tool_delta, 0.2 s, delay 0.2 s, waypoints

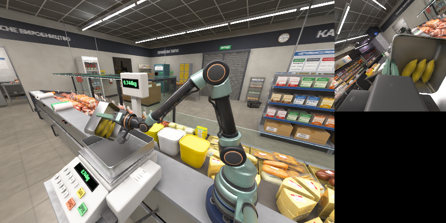R -306 192 472, -95 -5 30, 18 70 69, 2. Camera 1422, 0 35 94, 100 0 0

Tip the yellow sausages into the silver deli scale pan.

R503502490519519500498
